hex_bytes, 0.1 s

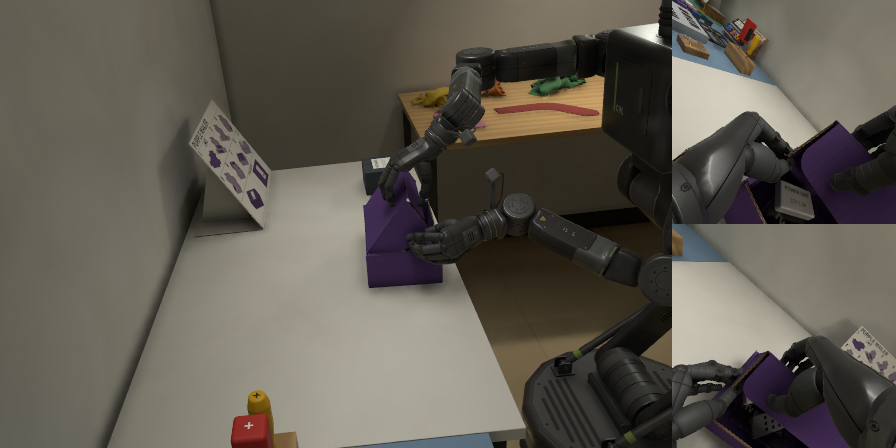R 94 565 1200, -16 99 -3, -98 -16 -14, 47, tips 18 14 125, 21 76 125, 4 74 125, -13 71 121, -27 74 109. L 105 629 1143, -87 23 43, 44 0 90, 0, tips 15 -35 124, 20 -50 125, 4 -50 123, -12 -49 121, -28 -48 109. Base. Camera 1546, -4 45 89, 100 10 0

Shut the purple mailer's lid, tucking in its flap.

800800800800800800ACB800800800800800800800800800800800800800800800800800800800800800FFF800800800800800800800800800800800800800800800800800800
